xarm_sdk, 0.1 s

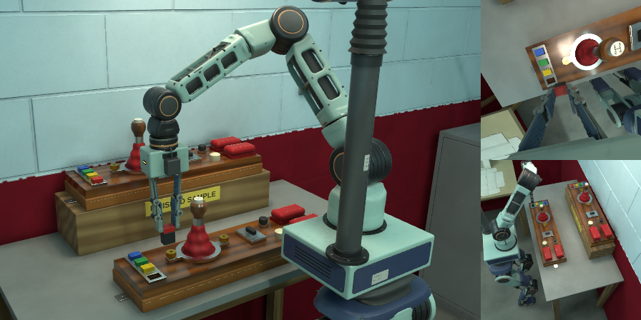R 270 372 206, -2 -2 -100, -4 -100 2, 29. Base. Camera -780 907 751, 77 -55 -32, -57 -82 3
arm.set_servo_cartesian([270.2, 372.3, 205.5, 179.0, 0.9, -2.5])
arm.set_gripper_position(176)
base.move(0.0, 0.0, 0.0)

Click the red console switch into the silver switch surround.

arm.set_servo_cartesian([269.1, 402.2, 165.5, 180.0, 0.7, 0.1])
arm.set_gripper_position(125)
base.move(-0.1, 0.2, 0.0)
